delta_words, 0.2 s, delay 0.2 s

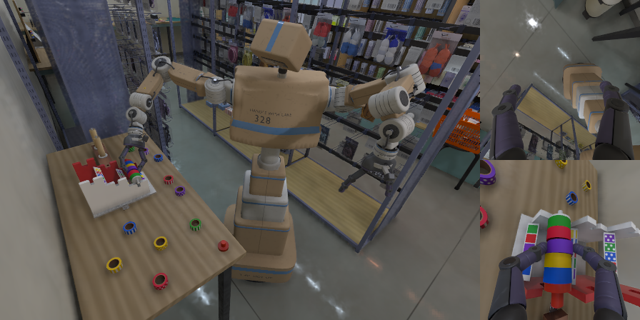R -425 668 795, 3 68 -73, -62 -56 -55, 37, tips 0 -27 146, 0 27 146. L 437 537 572, 0 100 0, -100 0 8, 126, tips 0 75 146, 0 -74 147. Base. Camera 772, 3 60 80, 100 -5 0

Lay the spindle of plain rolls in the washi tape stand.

R left 1 down 20 away 1 tipnear 4 tipright 4 close 14t500517495i500477492 L right 0 B500500500
